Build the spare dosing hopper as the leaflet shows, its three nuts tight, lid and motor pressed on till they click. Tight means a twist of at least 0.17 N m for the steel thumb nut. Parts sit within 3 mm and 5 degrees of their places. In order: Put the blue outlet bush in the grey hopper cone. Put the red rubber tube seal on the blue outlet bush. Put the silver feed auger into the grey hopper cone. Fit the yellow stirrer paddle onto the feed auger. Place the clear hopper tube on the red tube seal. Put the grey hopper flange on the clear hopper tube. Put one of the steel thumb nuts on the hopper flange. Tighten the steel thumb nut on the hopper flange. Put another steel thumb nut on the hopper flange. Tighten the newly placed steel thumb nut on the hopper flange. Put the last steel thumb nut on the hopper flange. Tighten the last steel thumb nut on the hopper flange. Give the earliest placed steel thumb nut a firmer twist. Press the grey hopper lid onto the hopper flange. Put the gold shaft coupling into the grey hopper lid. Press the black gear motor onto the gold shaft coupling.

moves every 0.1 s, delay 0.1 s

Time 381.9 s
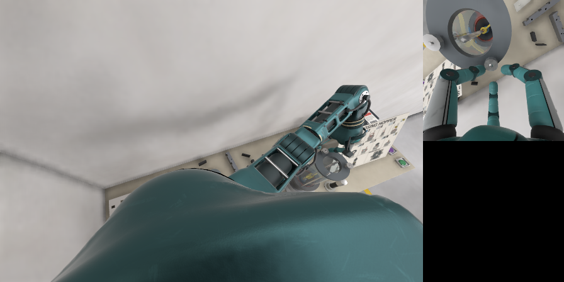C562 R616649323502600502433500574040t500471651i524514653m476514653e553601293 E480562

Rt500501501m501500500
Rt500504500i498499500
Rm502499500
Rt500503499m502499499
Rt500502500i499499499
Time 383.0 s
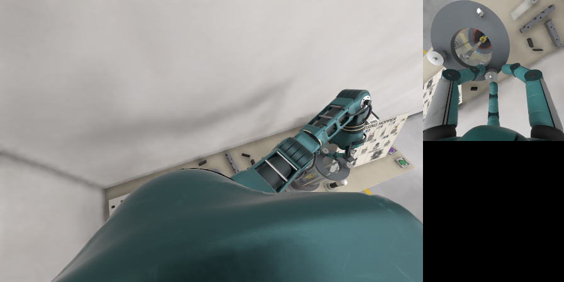C562 R614651317498600499434500575036t500474652i523513653m477513653e553603291 E480562

R498503493500480501500
R499503496500466501500
R499503497500459501500m506497498
R500502497501458501500m506497498
R500502498501458500500m506497498
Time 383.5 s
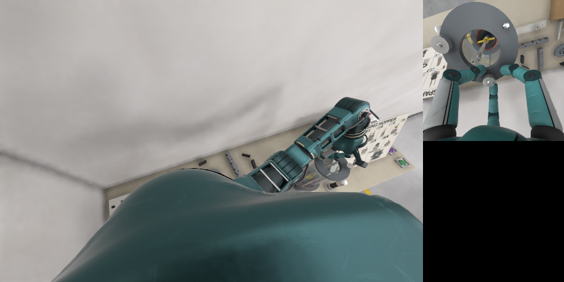C562 R614651314497600498406498535034t500475652i520512652m476514653e549613285 E480562

R501502499501464500500
R501502503501478500500i503502501
hold
R501502507m505497498
Ri503502501
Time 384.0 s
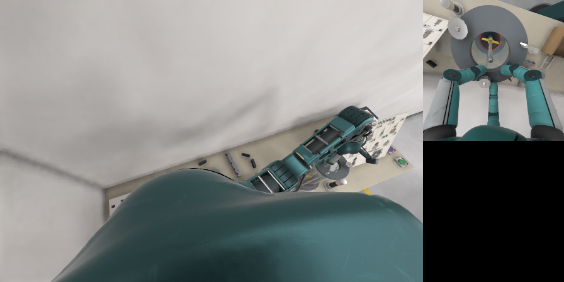C562 R614651313497600497400497496035t500475652i521512652m476514653e547618281 E480562

R501501507m506497498
R501499506m506496498
R501498506502498499500
R502497510503497498500i502501501m507496498
R504497514503496497500
R505498518
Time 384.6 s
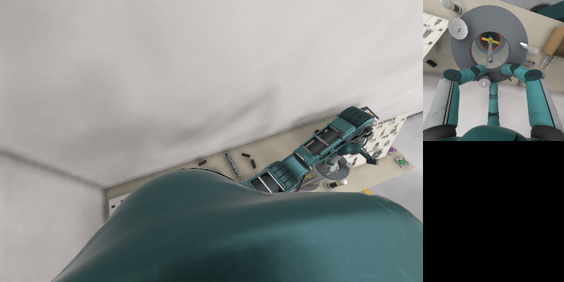C562 R614651313497600497400497495036t500475652i522513652m476514653e547619280 E480562

R506498520m508495497
Ri501501501m509495497
R506499520
R505499520m510494496
R505499520504497497500t500497501m511494496
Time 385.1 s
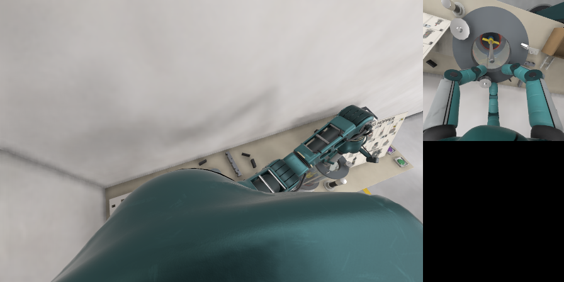C561 R615651314497600497400497495036t500476652i523513653m475514653e549618283 E480562

Ri500500501
Rm512493496
R504499518t500496501
R503498513504498498500m513493495
R502498507504499498500
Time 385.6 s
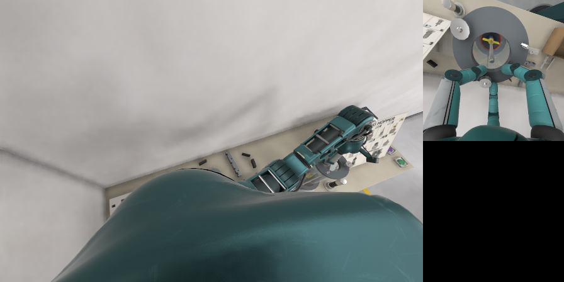C561 R615651314498600497400498495036t500476653i523513653m476514654e548618282 E480562

R501498503t500495500m513492494
R500497501i499500500
R500495501502498498500m514492494
R501495498t500501500m507496497
Rm503498499
